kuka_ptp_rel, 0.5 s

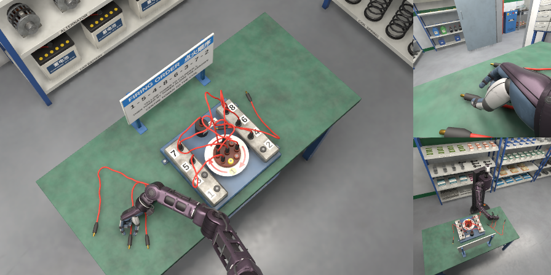R joints 44 28 -35 53 101 -70 -21, 552 -115 37, -39 64 -66, 85 52 0, 15, tips 13 20 105, 13 59 105, 5 36 63, -9 34 56, -18 33 50. Torso joints 661. Base. Camera 157 -23 1744, 20 -32 -93, -83 -56 1

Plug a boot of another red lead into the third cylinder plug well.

PTP_REL {A1 -1.58, A2 -2.03, A3 0.06, A4 -2.59, A5 -0.28, A6 0.96, A7 -3.39}
GRIP(7.3)
SET_thumb({thumb_x 0.2, thumb_y 3.6, thumb_z -0.1})
SET_index({index_x 0.2, index_y -2.3, index_z -0.1})
SET_middle({middle_x 1.1, middle_y -0.1, middle_z -0.2})
SET_ring({ring_x 1.1, ring_y 0.1, ring_z 0.8})
SET_little({little_x 0.8, little_y 0.1, little_z -0.1})
